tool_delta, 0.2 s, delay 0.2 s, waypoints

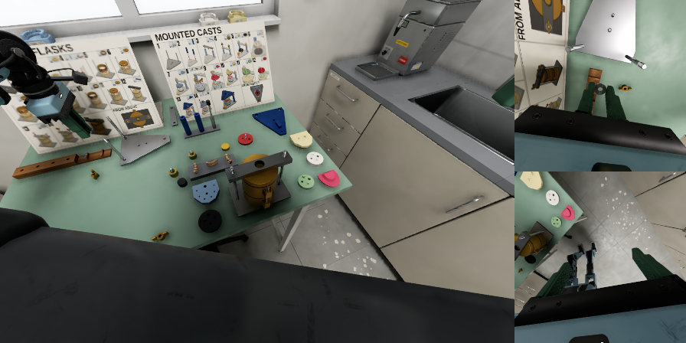R 347 104 178, 0 100 0, 99 0 -14, 110. L -519 344 402, -1 100 1, 36 1 -93, 21. Base. Head 8 54. Camera 1337, 0 81 59, 100 0 0

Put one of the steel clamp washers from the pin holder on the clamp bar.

R500500500500500500500 L530518472499500500491 B500500500 E499500
